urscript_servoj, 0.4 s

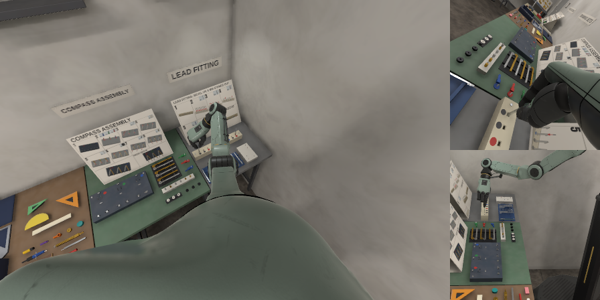R joints -19 41 50 40 -100 -107, 597 312 902, 2 11 -99, -63 78 7, 0, tips 19 45 148, 22 64 150, 8 54 76, -13 52 67. Torso joints 721. Base. Head 14 56. Camera 99 18 1689, 54 14 -83, 25 -97 0
servoj([-0.3261, 0.7147, 0.8803, 0.7051, -1.7521, -1.8718])
rq_move(255)
set_thumb([0.019, 0.045, 0.148])
set_index([0.022, 0.064, 0.150])
set_middle([0.008, 0.054, 0.076])
set_ring([-0.013, 0.052, 0.067])
set_torso([0.721])
set_base([0.000, 0.000, 0.0000])
set_head([0.2501, 0.9801])

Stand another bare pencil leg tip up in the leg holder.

servoj([-0.3023, 0.6635, 1.0599, 0.7287, -1.7816, -1.6973])
set_thumb([0.020, 0.054, 0.145])
set_index([0.024, 0.054, 0.146])
